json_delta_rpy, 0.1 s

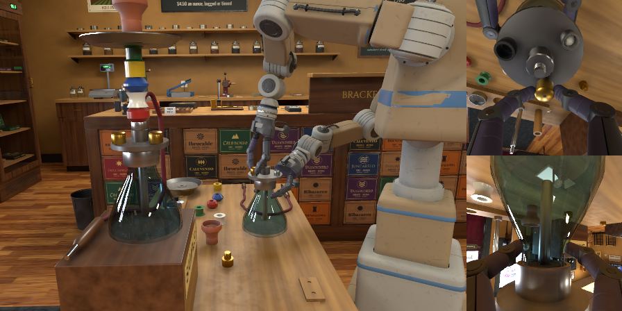R 401 137 120, 30 83 -46, -94 34 0, 49, tips 0 -33 145, 0 32 146. L 421 173 202, 14 19 -97, -82 58 0, 18, tips 0 18 145, 0 -16 145. Base. Camera -4 1048 462, 48 -85 -22, -87 -49 -1

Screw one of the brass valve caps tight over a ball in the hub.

{"right": {"grip": 0.27}, "left": {"position": {"x": -0.7, "y": 0.1, "z": -0.2}, "rotation": {"roll": 0.0, "pitch": 0.0, "yaw": -9.0}, "grip": 0.03}}
